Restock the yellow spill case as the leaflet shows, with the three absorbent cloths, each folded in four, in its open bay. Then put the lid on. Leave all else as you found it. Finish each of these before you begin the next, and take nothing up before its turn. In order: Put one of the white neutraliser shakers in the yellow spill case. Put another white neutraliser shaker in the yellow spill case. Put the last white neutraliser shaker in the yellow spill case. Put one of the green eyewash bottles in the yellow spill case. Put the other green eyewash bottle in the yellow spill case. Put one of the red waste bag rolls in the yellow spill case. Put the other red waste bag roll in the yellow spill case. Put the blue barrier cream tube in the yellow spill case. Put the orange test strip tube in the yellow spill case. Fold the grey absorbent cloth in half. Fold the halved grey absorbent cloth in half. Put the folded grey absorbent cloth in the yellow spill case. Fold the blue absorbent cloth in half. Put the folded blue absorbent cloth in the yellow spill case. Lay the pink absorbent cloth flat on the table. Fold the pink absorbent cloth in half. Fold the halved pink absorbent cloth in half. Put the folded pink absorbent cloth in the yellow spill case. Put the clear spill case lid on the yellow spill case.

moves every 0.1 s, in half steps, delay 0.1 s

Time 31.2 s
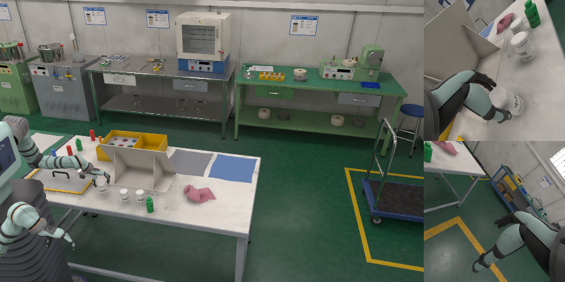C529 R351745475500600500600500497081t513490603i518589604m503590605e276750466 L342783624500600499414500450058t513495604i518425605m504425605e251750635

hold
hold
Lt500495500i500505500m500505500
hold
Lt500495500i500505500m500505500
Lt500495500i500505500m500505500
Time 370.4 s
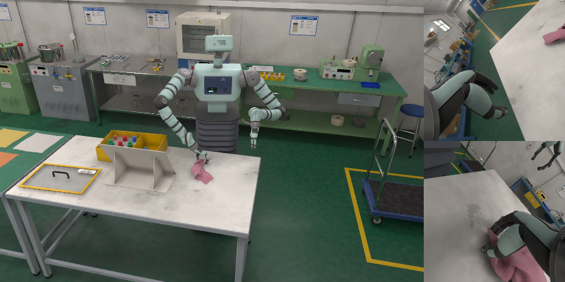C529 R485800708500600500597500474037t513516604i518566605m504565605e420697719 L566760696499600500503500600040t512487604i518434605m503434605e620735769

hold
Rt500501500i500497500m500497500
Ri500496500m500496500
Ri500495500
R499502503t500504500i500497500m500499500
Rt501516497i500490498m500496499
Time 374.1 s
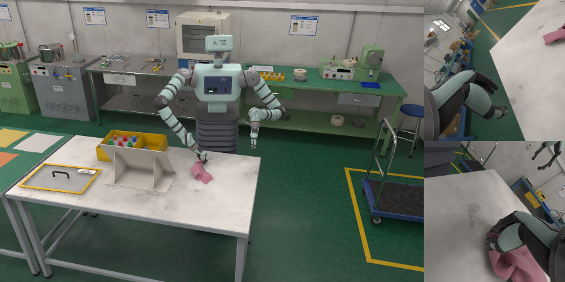C529 R485801708500600500597500474003t513533603i517548604m504550604e420697720 L566760696499600500503500600040t512487604i518434605m503434605e620735769

Rt500503499i500499500m500499500
Rt501507498i500497499m500498499
Rt501513495i500493497m500496498
Rt502518492i499488495m500494498
Rt503520490i499486494m500493497
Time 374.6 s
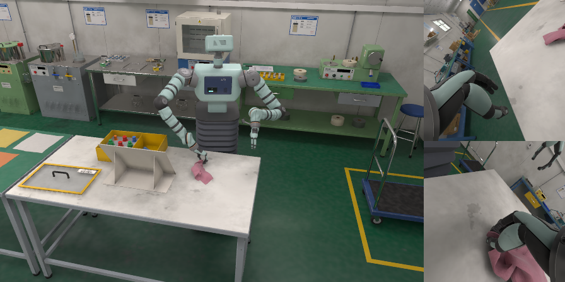C529 R485801708500600500597500474000t513536602i517548604m503549604e420698719 L566760696499600500503500600040t512487604i518434605m503434605e620735769

Rt503520489
Rt503521489i500485494m500493497
hold
hold
R498502501t503521489i500484493m501493497
R498502501t503522489
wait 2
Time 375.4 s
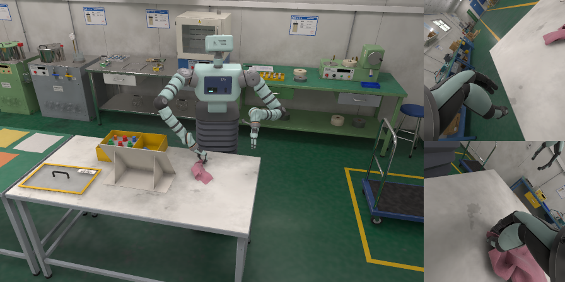C529 R485801707500600500597500474000t513538602i517548604m504547604e420697720 L566760696499600500503500600040t512487604i518434605m503434605e620735769

Ri499483493
hold
Ri499483492
Rt503522488i498483492m500492497
hold
Rt504522488
Rm501492496
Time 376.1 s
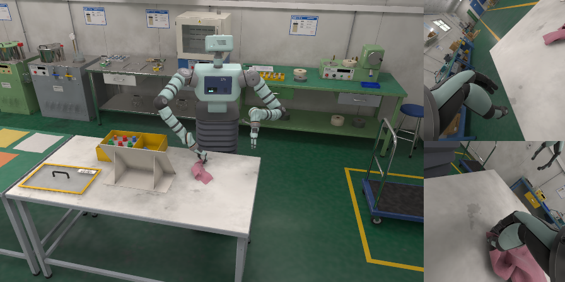C529 R485800707500600500597500474000t512537602i517547605m503547605e420697719 L566760696499600500503500600040t512487604i518434605m503434605e620735769

hold
R498500501
R498492501 L497496504499500503500
R499482498 L495496504499498507500
R497466495 L494494505497496512500
R498454492 L490492507497496517500t500501500m500499500
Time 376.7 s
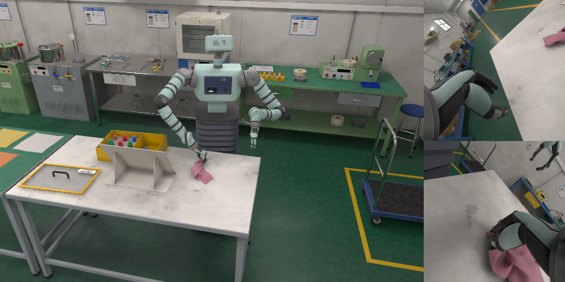C529 R485797707500600500597500474000t513537602i517548605m504547604e420694719 L565760696494600499502501600040t512487604i518434605m503434605e620736771

R499446489 L489492510498496519500
R497442488 L489492510497494521500i500499500
R496440487 L488494508497494521500
R497440484501498497500 L488492508495494522500
R497440484499498494500 L488492508495494522500
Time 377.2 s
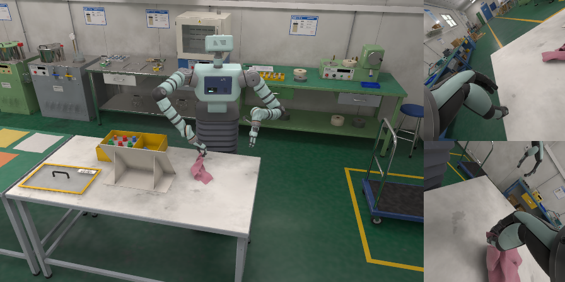C529 R484781703501600500597499474000t513537602i517548605m504547604e419679717 L562758698474597495496504600042t512488604i518433605m503433605e620737777

R496440482498500492500 L486492509497494521500t501501500i500499500m500499500
R495440480498500492500 L486492509497496521500
R496440478498500492500 L488494508495496522500
R496442478497500490500 L488494508495494522500t500501500
R497442479497500490500 L487494511497494521500t500501500
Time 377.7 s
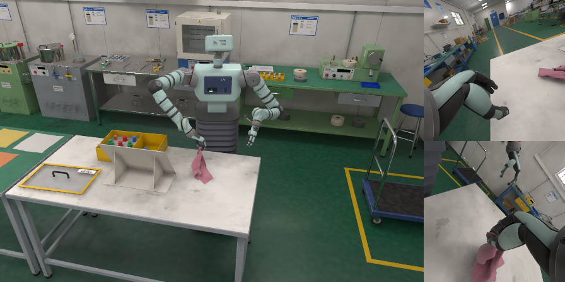C529 R483765696509600498596491475000t513537602i517548605m504547604e412670721 L558757699455589490490506599043t513488604i518433605m503433605e618740784

R498442481498500492500 L487494511497494521500
R498440483498500492500 L488492508497494521500t500501500i500499500m500499500
R498440486498500492500 L488492508495494522500
R497442488496500491500 L486494509495494522500t500501500
R497440493496500491500 L486494509497494521500
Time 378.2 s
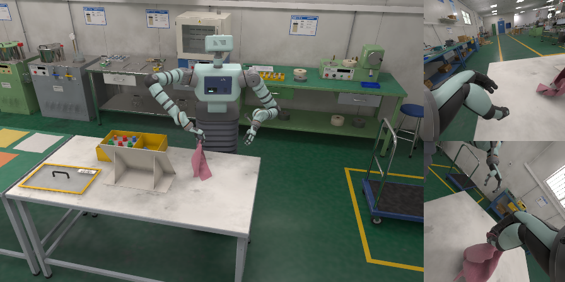C529 R483749691517598495595482475000t513537602i517548605m504547604e407662726 L554755701438577484483507598045t513489604i518432605m503432605e615743792

R497440499497500490500 L486494509497494521500t500501500i500499500m500499500
R500440500497500490500 L489494510495496522500
R498440501497500488500e472490529 L488494508495496522500t500501500
R499438503498500486500e472500529 L486494509497494521500
R499438503498500486500 L486494509497494521500t500501500i500499500
